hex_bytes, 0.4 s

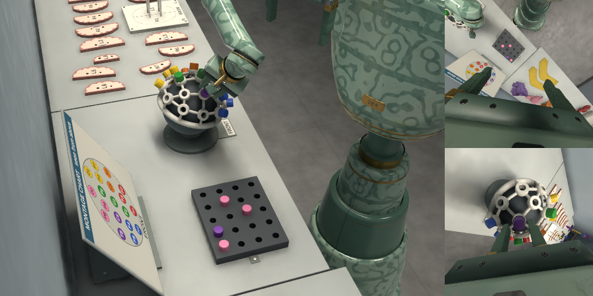R -14 933 1218, -42 80 44, -80 -55 24, 37. L 150 547 910, 0 100 0, 74 0 -67, 110. Base. Camera 1959, 1 69 73, 100 -2 0

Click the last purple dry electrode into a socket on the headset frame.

B1366C5E997194A814A8C800800800800800800000800800800
